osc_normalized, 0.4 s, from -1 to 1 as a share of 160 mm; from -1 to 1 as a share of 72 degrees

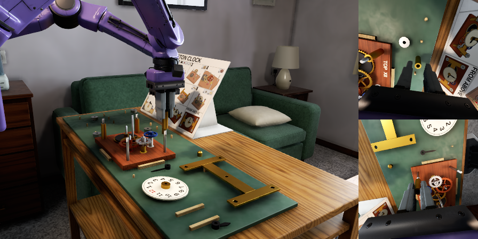R 519 -111 941, 0 0 -100, -100 0 0, 15. L 620 70 876, 0 0 -100, 100 0 0, 28. Base. Camera 109 -820 1179, 52 80 -30, 84 -54 3

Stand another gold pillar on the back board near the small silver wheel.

[0.002, -0.001, -0.038, 0.000, 0.000, 0.000, 0.99, -0.004, -0.002, -0.058, 0.000, 0.001, 0.004, 0.40, 0.000, 0.000, 0.000]
